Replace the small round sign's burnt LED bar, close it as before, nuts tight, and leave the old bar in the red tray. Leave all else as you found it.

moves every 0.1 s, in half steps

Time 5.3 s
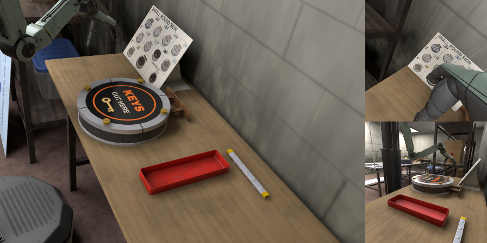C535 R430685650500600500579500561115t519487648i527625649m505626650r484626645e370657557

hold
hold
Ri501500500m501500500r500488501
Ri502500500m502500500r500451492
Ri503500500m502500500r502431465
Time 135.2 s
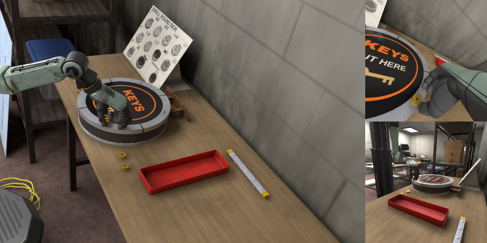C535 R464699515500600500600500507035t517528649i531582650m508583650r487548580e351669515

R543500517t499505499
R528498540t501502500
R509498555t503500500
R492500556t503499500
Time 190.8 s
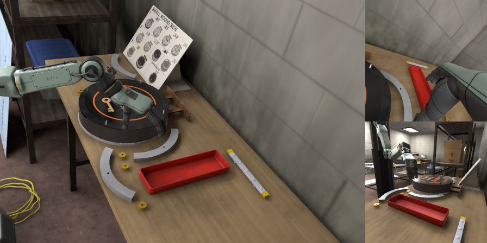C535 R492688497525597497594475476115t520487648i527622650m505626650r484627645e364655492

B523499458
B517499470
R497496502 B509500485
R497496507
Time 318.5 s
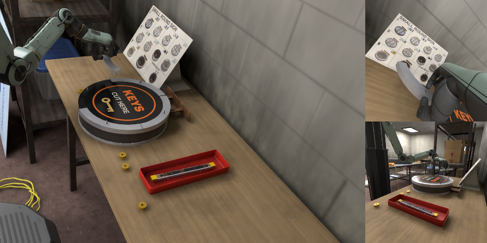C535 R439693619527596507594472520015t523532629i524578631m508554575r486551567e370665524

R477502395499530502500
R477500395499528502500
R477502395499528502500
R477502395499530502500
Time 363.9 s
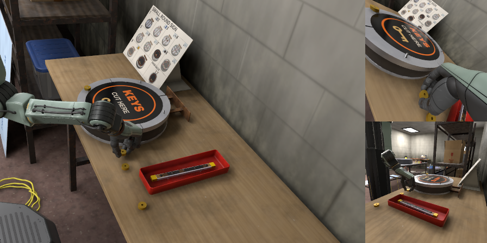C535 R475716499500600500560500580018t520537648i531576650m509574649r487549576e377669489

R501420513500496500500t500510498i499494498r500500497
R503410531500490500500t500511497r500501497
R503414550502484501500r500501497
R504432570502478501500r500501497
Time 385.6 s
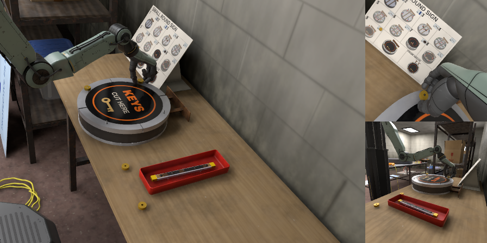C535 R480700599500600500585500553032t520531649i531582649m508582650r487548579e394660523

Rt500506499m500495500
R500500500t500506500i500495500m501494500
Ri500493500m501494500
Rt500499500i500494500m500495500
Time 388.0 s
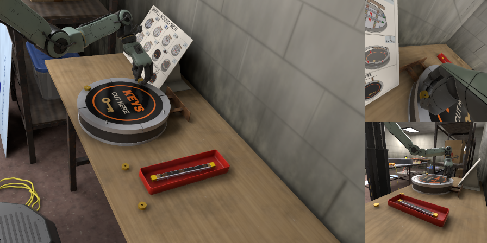C535 R480700600500600500574500433017t517538649i531574650m508573650r487552567e402643548

Rt507520494
Rt503510498i499496499m500495498
Rt499500500i500501500m500499500
Rt500499500m500501500
Ri500501500
Rt501500500i500501500m500501500
Ri500502500m500502500
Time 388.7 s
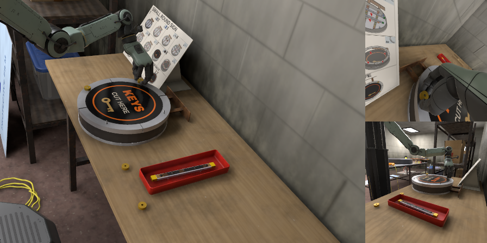C535 R480699600500600500574500433021t516535649i531576650m508575650r487552567e402643548

Rt501496499i500505500m500506499r500499501
Rt502494499i500506500m500507499r500498506
Rt503494499m500505500r500496508
Rt502498500r500497508
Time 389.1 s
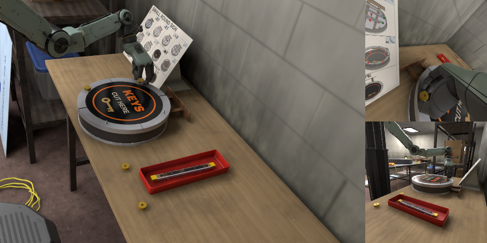C535 R480699600500600500574500433034t519529648i531582650m508582650r487549574e403643548

Rr500499506
Rr500500504
R498488499
R498474499r500500501
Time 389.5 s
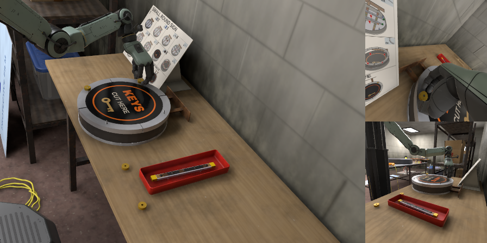C535 R480698600500600500574500433033t519529648i531582650m508582650r487548579e402643548

R502466482500496500500
R505464453500488500500
R509476426500482500500
R510492406500478500500
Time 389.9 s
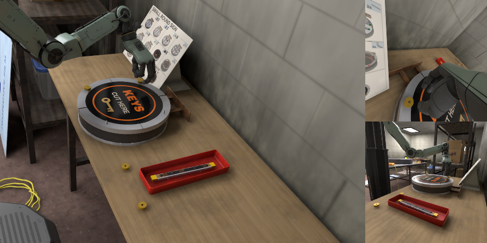C535 R481691588500600501581500441033t519529648i531582650m508582650r487548579e400650540

R511504394500476500500
R512510392500476500500
R511510394500476500500
R511508394500474500500
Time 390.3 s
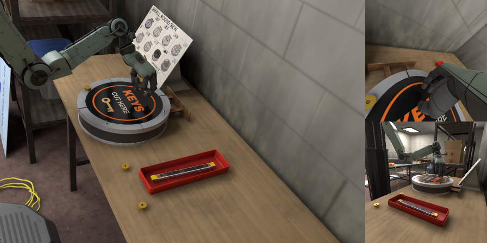C535 R484693565500600501590501457033t519530648i531582650m508582650r487548579e393661522

R513508395498474499500
R513508395498476499500
R511508394500476500500
R510508396500476500500
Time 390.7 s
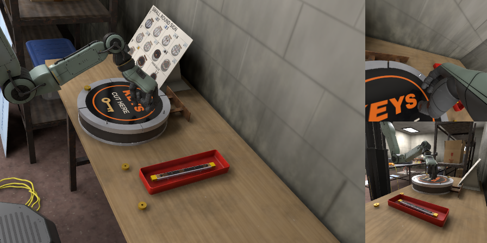C535 R486695541499600501597501475033t519530648i531582650m508582650r487548579e386666507

R512508397498476499500
R513506395498476499500
R511506394500476500500
R510508396500476500500
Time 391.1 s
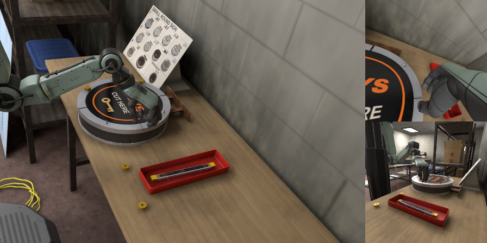C535 R489696518499600501600501494033t519530648i531582650m508582650r487548579e381669498

R512508397498476499500
R513508395498476499500
R511508394498476499500
R513508395498476499500
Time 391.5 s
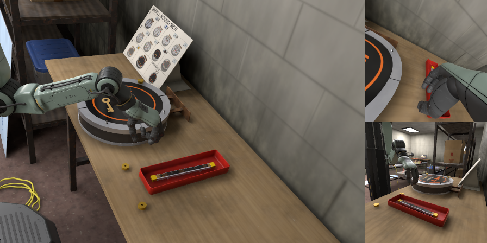C535 R492698495500600501599500513033t519530648i531582650m508582650r487548579e381669492

R512506397500476500500
R513506395499476502500
R513508395497476501500
R512508397498476499500
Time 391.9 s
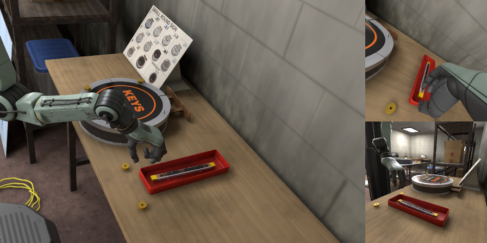C535 R494700472500600500595500531033t519530648i531582650m508582650r487548579e388667484

R510506396500476500500
R511506394500476500500
R511518401498476499500
R510538413497478501500
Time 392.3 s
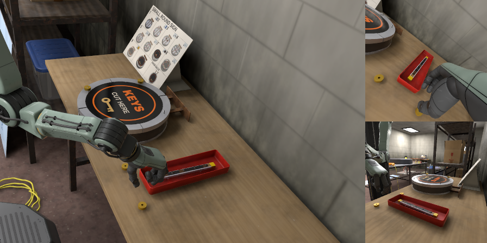C535 R497703450500600501587500549033t519530648i531582650m508582650r487548579e398662473

R506550437499486502500
R504550469500494500500
R500536493498498499500
R499516502
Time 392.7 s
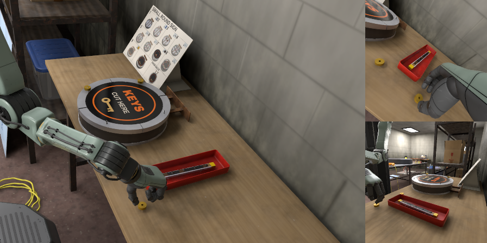C535 R497712443500600501585500553033t519530648i531582650m508582650r487548579e401659467

hold
hold
hold
R498512499
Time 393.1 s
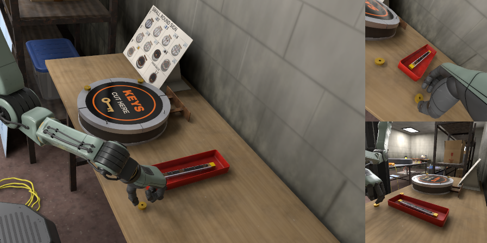C535 R497712443500600500585500553033t519530648i531582650m508582650r487548579e401659468

R498524499
R498532499
R500530500
R500520500
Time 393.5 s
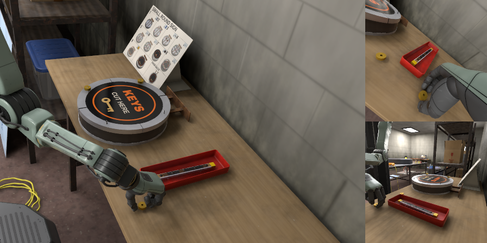C535 R497719443500600500585500553033t519530648i531582650m508582650r487548579e401659468

hold
hold
hold
Rt500501500i500499500m500498500
Rt500504500i500496500m500495500
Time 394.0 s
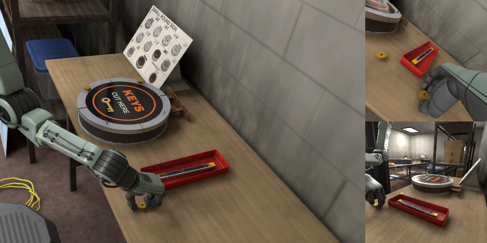C535 R497720443500600500585500553032t519530648i531581650m508581650r487548579e401659468

Rm500495500
Rt500504500i500496500m500495500
Rt500503500i500496500m500495500
Rt500503500i500496500m500495500
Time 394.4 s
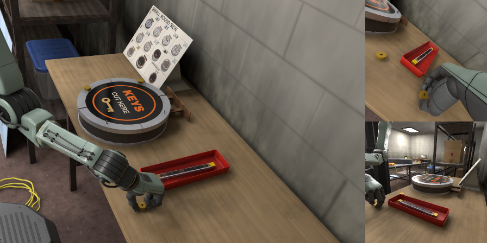C535 R497719443500600500585500553022t519534648i531576650m508575650r487548579e401659468

Rt500503500i500496500m500498500
Rt500499500i500495500m500501500
Rt500503500i499499500m500498499
Rt501508498i499498499m500495498r500501498
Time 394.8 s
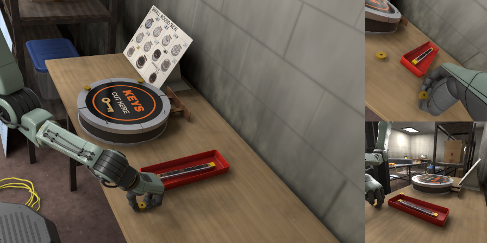C535 R497719443500600500585500553020t519534649i531574650m508573650r487548579e401659468

R499498502i499499499r500500496
R499484502t501506498m500497499
R499468504t500506499i499497499m499496499r500500497
R502454526500494500500t500508498i499496498r500500497
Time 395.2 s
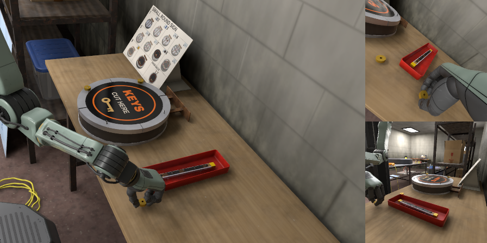C535 R497715444500600500585500553019t520535648i530574650m508573650r487549575e401659468

R506446552500484500500i500496499r500500497
R509456576500478500500t500510498i500496499m500495498r500501497
R510470593500474500500t500511498i499495499r500501497
R511478599500472500500t500511497i499494498m500494497r500501497
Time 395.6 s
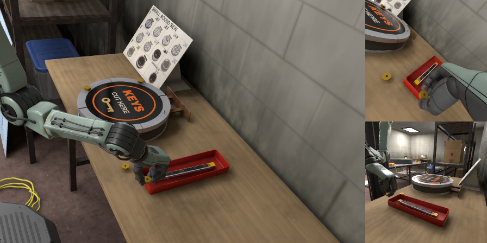C535 R499706462500600499574500567018t520536649i531574650m508573650r487549570e402660473

R511478599502472501500t500512496i499493498m500493497r500501497
R511478599502472501500t500512497
R511478599502470501500r500502499
R511478599503470499500
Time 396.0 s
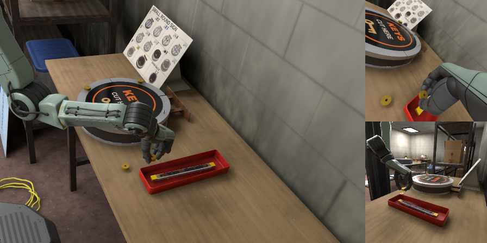C535 R501701484500600499557501582018t519536649i531574650m508572650r487551568e406659479

R511478599503472499500
R510478596500472500500
R509478598500472500500
R511478599503472499500
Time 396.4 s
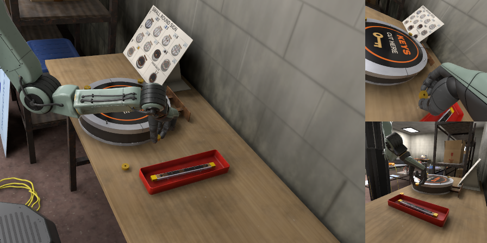C535 R504696505500600499538501592018t519536649i531574650m508572650r487552568e412656485

R511478599502472501500
R512478597500472500500
R510478596501472498500
R510478596503472499500
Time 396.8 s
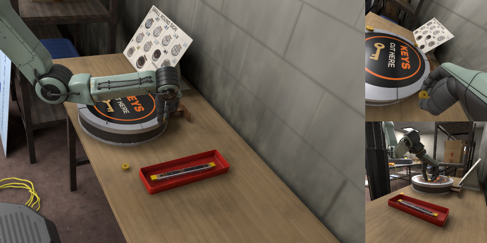C535 R506693524500600499520501598018t519536649i531574650m508572650r487552568e420652493

R509478598502472501500
R510488596502474501500
R510500586501476498500
R506518552501484498500
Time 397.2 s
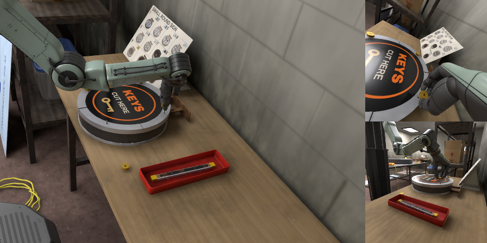C535 R508691547500600499498501600018t519536649i531574650m508572650r487552568e429644502

R500532517
R498524499
hold
hold
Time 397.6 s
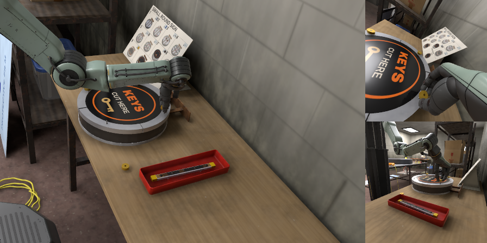C535 R508695547500600500497500600018t519536649i531574650m508572650r487552568e429643503

hold
hold
R502500501
R503502502
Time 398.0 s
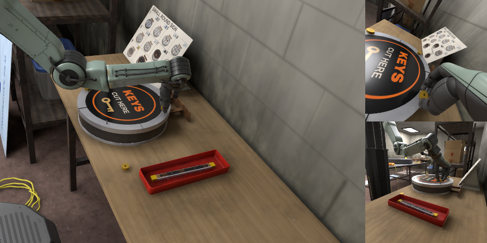C535 R508695547500600500498500600018t519536649i531574650m508572650r487552568e429643503

R503504502
R501508503
R499510502
R500508500
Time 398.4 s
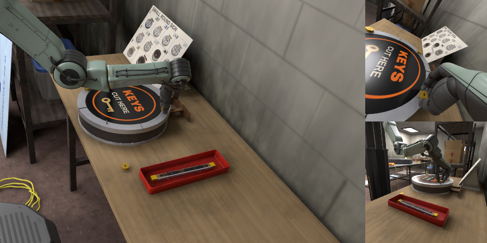C535 R508697548500600500498500600018t519536649i531574650m508572650r487552568e429643504

R500508500
R500508500
R500510500
R500508500
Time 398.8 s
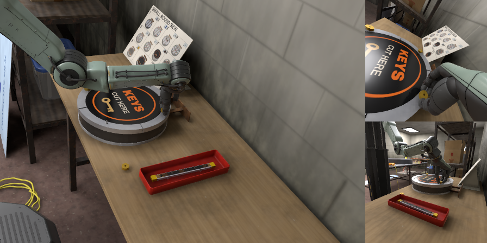C535 R508699548500600500497500600018t519536649i531574650m508572649r487552568e429643504

R500504500
hold
hold
R501504498500522500500
R501504498500546500500t501513496m499494498r500500499
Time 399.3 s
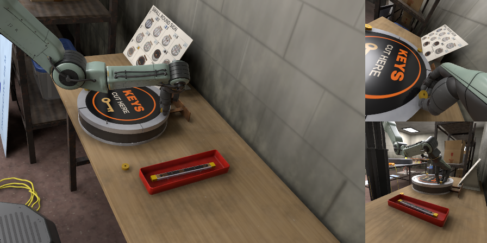C535 R508699548500600500500500600018t519536649i531574650m508572649r487552568e427645503

R498504499500562500500
R498504499500572500500
R500504500500574500500
R500504500500570500500
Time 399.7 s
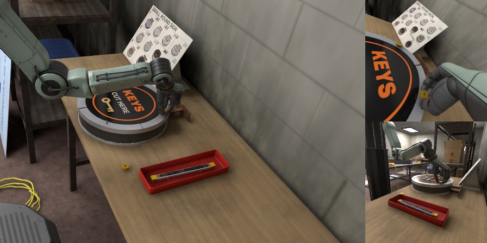C535 R508699547500600500552500585017t518536648i531574650m507571649r487552567e414655503

R499504502500568500500
R499504502498566499500
R499504502498566499500
R499502502498566499500
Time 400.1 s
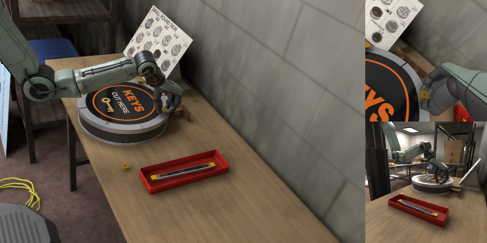C535 R508699547500600500584500555017t518536648i531573650m507571649r487552567e404660505

R499502502500564500500
R501504503500544500500
R501502503498518499500
R502502501498504499500t504513497m501496499
